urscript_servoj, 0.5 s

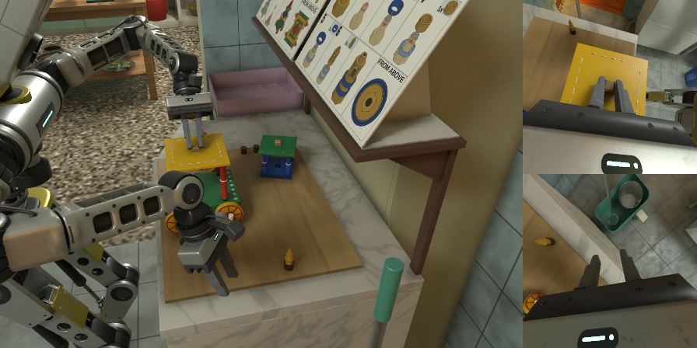R joints 120 65 -124 105 -98 72 65, 486 -363 146, 31 -14 -94, -42 -91 0, 36. L joints 105 44 -100 109 -59 46 -29, 431 18 221, 7 -70 -71, -99 -11 0, 18. Torso joints 389. Base. Camera 490 -916 775, 9 81 -58, 99 -12 -1
servoj([2.0941, 1.1299, -2.1604, 1.8335, -1.7072, 1.2495, 1.1398]) # right
rq_move(172) # right
servoj([1.8389, 0.7627, -1.7462, 1.8990, -1.0377, 0.7987, -0.4993]) # left
rq_move(214) # left
set_torso([0.389])
set_base([0.000, 0.000, 0.0000])

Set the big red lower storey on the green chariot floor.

servoj([1.8157, 0.7627, -1.7570, 1.9026, -1.0570, 0.7768, -0.5059]) # left
rq_move(237) # left
